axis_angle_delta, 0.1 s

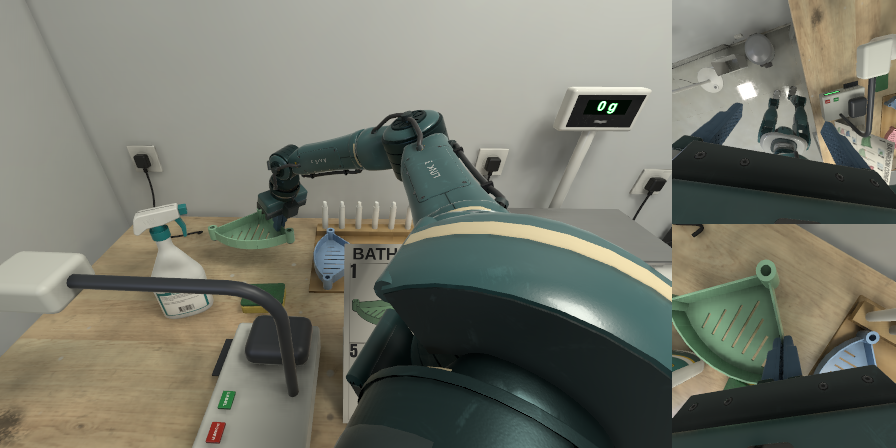R 546 -562 112, 32 -10 -94, -30 -96 0, 2. L 401 106 517, 0 0 -100, 0 -100 0, 110. Base. Head -58 34. Camera 74 -76 568, 43 -70 -57, -85 -52 0

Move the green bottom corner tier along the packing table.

right position: 0.1 0.1 0.0; gripper: 0.0
left position: 0.2 0.1 -0.1; rotation: 0.00 0.99 0.12 0.1
base: -2.7 -1.6 -0.1
head: 0.1 0.0
